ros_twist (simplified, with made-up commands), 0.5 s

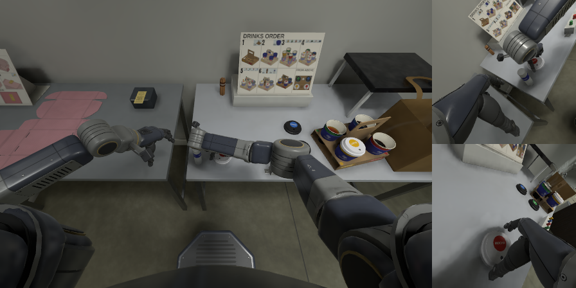R 513 -30 32, 0 0 -100, 45 -89 0, 96, tips 15 -12 123, 23 106 124, 6 107 125, -10 40 66, -21 39 60. L 421 201 203, 0 0 -100, -88 48 0, 96, tips 15 12 123, 23 -105 124, 6 -106 126, -10 -40 66, -22 -39 59. Base. Head 0 56. Camera 105 2 721, 56 0 -83, 0 -100 0

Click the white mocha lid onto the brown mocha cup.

right_twist: {linear: {x: 0.000, y: 0.000, z: -0.040}, angular: {x: 0.00, y: 0.00, z: -0.01}}
right_gripper: {position: 0.096}
right_thumb: {thumb_x: 0.000, thumb_y: 0.000, thumb_z: 0.000}
right_index: {index_x: 0.000, index_y: 0.000, index_z: 0.000}
right_middle: {middle_x: 0.000, middle_y: 0.000, middle_z: 0.000}
right_ring: {ring_x: 0.000, ring_y: 0.000, ring_z: 0.000}
right_little: {little_x: 0.000, little_y: 0.000, little_z: 0.000}
left_twist: {linear: {x: 0.000, y: 0.000, z: 0.000}, angular: {x: 0.00, y: 0.00, z: 0.00}}
left_gripper: {position: 0.096}
left_thumb: {thumb_x: 0.000, thumb_y: 0.000, thumb_z: 0.000}
left_index: {index_x: 0.000, index_y: 0.000, index_z: 0.000}
left_middle: {middle_x: 0.000, middle_y: 0.000, middle_z: 0.000}
left_ring: {ring_x: 0.000, ring_y: 0.000, ring_z: 0.000}
left_little: {little_x: 0.000, little_y: 0.000, little_z: 0.000}
cmd_vel: {linear: {x: 0.000, y: 0.000}, angular: {z: 0.000}}
head: {pan: 0.00, tilt: 0.00}
